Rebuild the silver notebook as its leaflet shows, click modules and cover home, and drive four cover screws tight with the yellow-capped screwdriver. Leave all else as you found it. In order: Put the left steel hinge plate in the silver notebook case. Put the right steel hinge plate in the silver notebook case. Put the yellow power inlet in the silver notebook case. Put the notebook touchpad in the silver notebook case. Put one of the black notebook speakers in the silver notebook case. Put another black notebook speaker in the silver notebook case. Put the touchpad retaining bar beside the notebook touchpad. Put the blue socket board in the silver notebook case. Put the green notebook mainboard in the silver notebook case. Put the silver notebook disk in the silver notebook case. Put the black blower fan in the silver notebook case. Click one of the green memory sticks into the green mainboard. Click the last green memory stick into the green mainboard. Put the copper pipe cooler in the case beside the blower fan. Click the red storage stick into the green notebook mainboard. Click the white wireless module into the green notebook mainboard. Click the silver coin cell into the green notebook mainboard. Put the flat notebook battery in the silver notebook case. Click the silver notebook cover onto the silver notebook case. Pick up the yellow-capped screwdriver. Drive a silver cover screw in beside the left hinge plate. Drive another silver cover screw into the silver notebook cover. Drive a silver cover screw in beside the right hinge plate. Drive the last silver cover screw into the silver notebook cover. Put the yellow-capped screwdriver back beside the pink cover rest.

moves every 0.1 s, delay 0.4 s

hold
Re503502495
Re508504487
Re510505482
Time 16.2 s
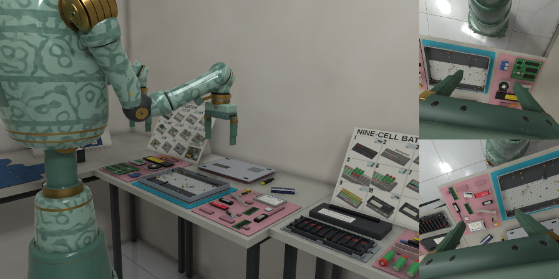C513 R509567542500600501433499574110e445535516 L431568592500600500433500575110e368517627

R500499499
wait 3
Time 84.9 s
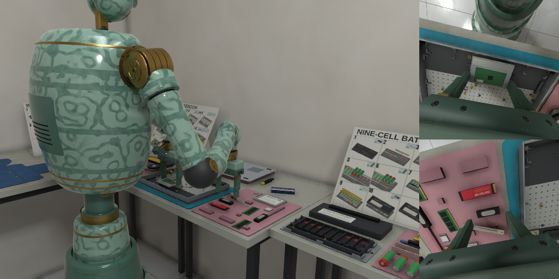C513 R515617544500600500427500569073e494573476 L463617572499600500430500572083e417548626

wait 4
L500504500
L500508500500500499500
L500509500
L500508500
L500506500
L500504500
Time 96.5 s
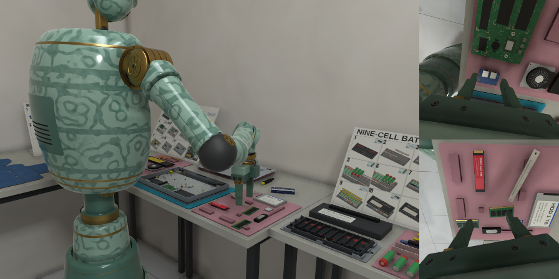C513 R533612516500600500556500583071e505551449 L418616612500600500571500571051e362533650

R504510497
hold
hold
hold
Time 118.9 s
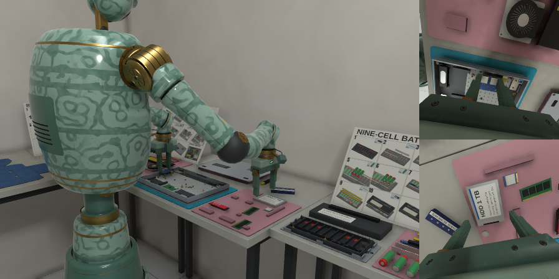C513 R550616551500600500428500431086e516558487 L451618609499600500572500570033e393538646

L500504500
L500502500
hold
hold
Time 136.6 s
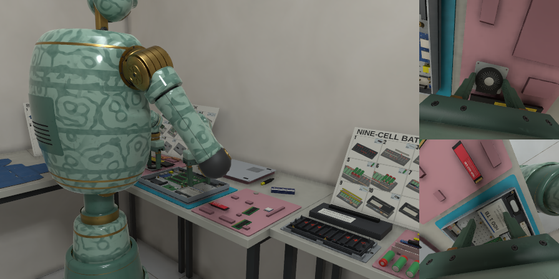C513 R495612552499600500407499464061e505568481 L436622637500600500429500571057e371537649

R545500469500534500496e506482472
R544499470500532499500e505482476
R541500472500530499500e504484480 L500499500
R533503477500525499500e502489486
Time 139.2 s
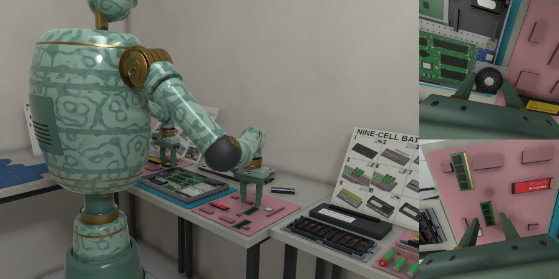C513 R534617525500600500421500562045e508555458 L459613613499600499430500571057e397538644

L536499461500501500500
L536499462
L535499463
L533499465
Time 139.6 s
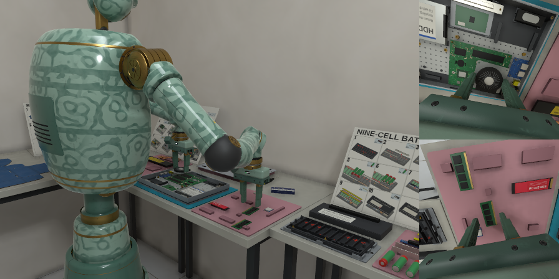C513 R534617525500600500421500562045e508555458 L474613596499600500430500571057e415540634

L529501469
L520506479
L510511489
L503509497
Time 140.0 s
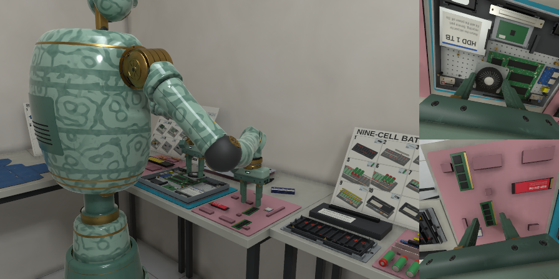C513 R534617525500600500421500562045e508555458 L489613581498600500430499572057e430541618

hold
L500500500499500500500
hold
hold
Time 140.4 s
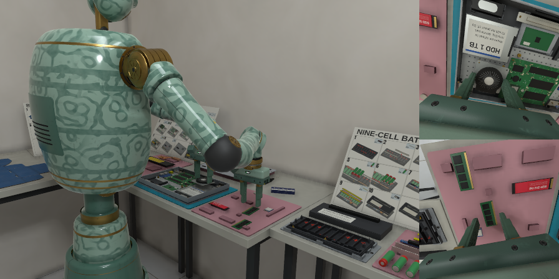C513 R534617525500600500421500562045e508555458 L494616574499600500430499572057e434542609

hold
hold
hold
hold
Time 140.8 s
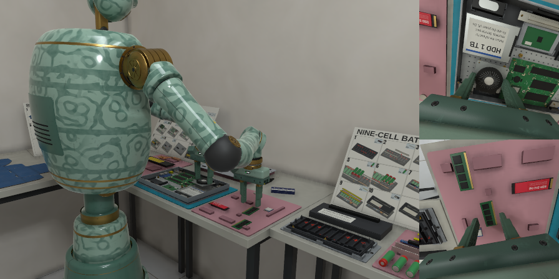C513 R534617525500600500421500562045e508555458 L494616574499600499430500572057e434543609

hold
L500503501503498498500
L501507501505495496500
L500508500503496496500
L500508500
L500506501
L500505500
hold
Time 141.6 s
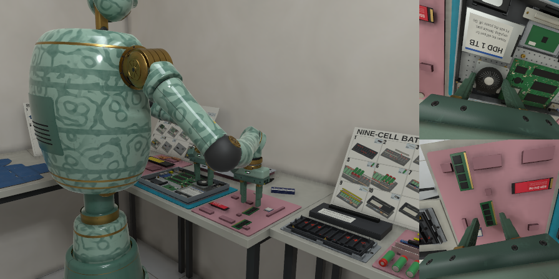C513 R534617525500600500421500562045e508555458 L495619575503600503427500568057e433544609

hold
L500500500500500500500
hold
hold
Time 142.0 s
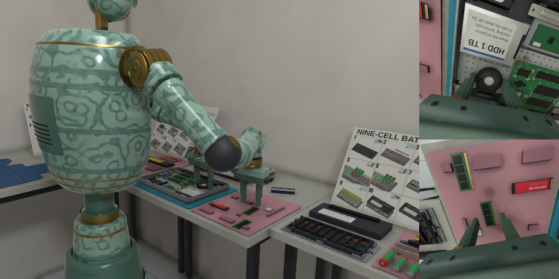C513 R534617525500600500421500562045e508555458 L495621575503600504427500568057e433545608

L499500500500500500510
L499500500500500500503
L500500500
hold
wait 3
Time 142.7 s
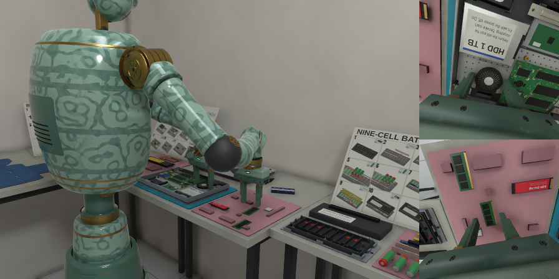C513 R534617525500600500421500562045e508555458 L495621575503600504427500568060e433545608

hold
R500508500500500500491 L499490500
R500515499 L499480501500501500500
R499515499 L495477509500504500500
R499511499 L489482519500508500495
R499506500 L483489532500514500500
R500501500500500500464 L478496541500518501497
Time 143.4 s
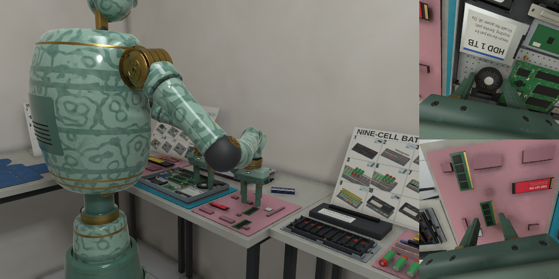C513 R534621525500600500422500562036e507557458 L495617575503600504427500569060e433543610

L475499546500520501500
L475500547500520501496
L474500548500521501500
R499500500 L473500548500521501496
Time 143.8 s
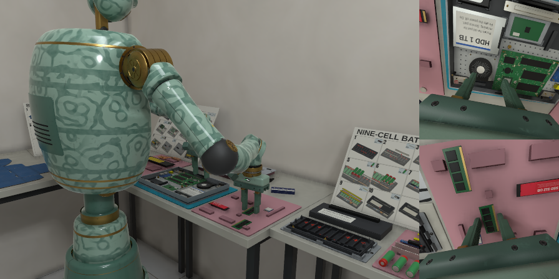C513 R534624525500600500421500562029e506558459 L488612587504600503441500581052e426540623

L473500549501521501500
L474500548501521501497
L474500548500521502500
L474500548500521502496
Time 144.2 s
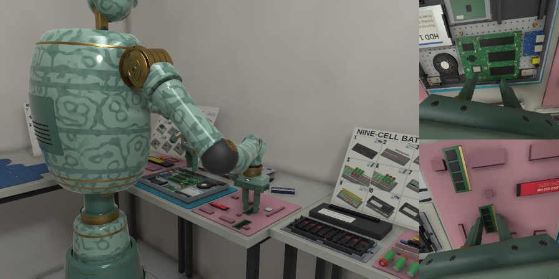C513 R534624525500600500421500562029e506558459 L478612607504600501468500595044e412539636

L473500548500521501500
L473500548500521500497e471491513
L474499549501522501500e474491510
L474499548501522501496
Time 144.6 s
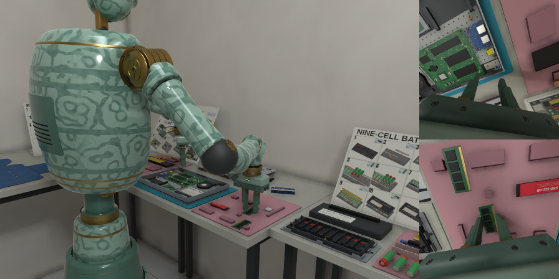C513 R534624525500600500421500562029e506558459 L468612625502600501495499600037e398537645

L474500547500521501500
L474500548500521501497
L474499548501521500500
L474499547501521500497
